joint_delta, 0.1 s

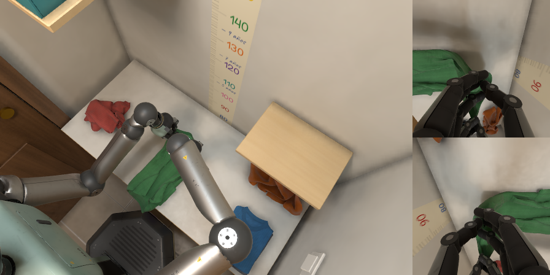R joints 100 22 -105 97 -69 -7 -11, 594 -60 173, 28 7 -96, -96 9 -28, 0, tips 0 -6 145, 23 -4 145, 0 11 148, -23 -2 144. L joints 27 -12 -10 101 -7 -113 -164, 609 70 174, 27 -11 -96, 96 -6 28, 0, tips 0 7 145, 23 3 144, 0 -10 148, -23 3 144. Torso joints 746. Base. Camera 371 -287 1176, 28 21 -94, 62 -78 1

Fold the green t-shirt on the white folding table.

R502506506529489501523500t500511495i500500500m500490496r500500501 L486506486529521478491500t500489495i500500500m500510497r500499500 B500500500
